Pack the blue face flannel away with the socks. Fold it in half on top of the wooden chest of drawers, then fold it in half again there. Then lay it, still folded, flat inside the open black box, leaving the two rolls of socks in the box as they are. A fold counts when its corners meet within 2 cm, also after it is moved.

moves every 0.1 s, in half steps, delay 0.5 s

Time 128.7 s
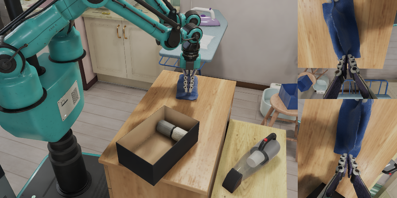C535 R537666497499600501599501484002e453552468 L543666537500600500401500515003e467539533

hold
hold
R498496496500500500510 L498496496500500500510
R498488493500500500514 L499488494500498500514
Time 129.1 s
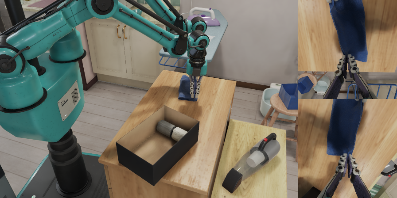C535 R544673495500600501599500484002e457560467 L551673536500600500401500515003e472545533

R503458492 L503462492500496500500
R508424493500504500512 L508436496500488500507
R502402497500514500500 L504436501500466500500
R491396498500524500505 L500452507500442500507
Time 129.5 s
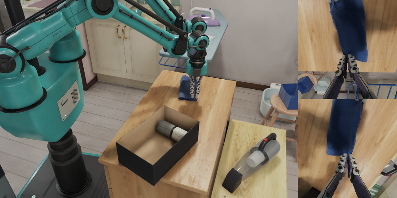C535 R545673495500600501599500484002e457560467 L551673536500600500401500515003e472545533

R482400497498532499500 L495474509500424500500
R475402490498536499504 L491484511500418500507
R464406475500538500500 L490490510500416500500
R450410454500540500500 L487492510499418502500
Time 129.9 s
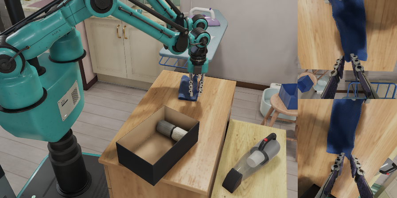C535 R545668494500600500599500484021e456557467 L551669535500600500401500513025e471543532

R436426426500538500500 L488494509499432502500
R428444404500534500500 L491496508499448502500
R421460389500528500500 L494498505499464502500
R420470381500524500503 L495498504499472502503
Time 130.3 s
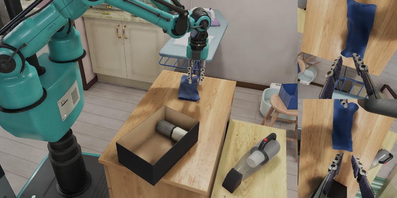C535 R544651494500600500595500468030e450547465 L551663536500600500403500476040e468540533

R419474379499522502500 L495500504499476502500
R419476379499522502500 L494500505499478502500
R419476379499524502500 L494500505497480500500
R420478378499524502500 L495500504497480500500
